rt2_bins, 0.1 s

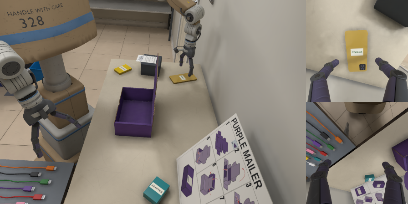R 359 -187 129, 34 13 -93, 0 99 14, 126, tips 0 -74 146, 0 74 147. L 360 575 67, 0 0 -100, -87 49 0, 92, tips 0 55 146, 0 -54 147. Base. Camera 861 -342 702, -46 59 -66, 75 65 6

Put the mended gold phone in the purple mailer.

0 128 128 128 128 128 128 0 128 128 128 128 128 128 127 127 118 128 128 128 68 128 128 128 128 128 128 128 128 128
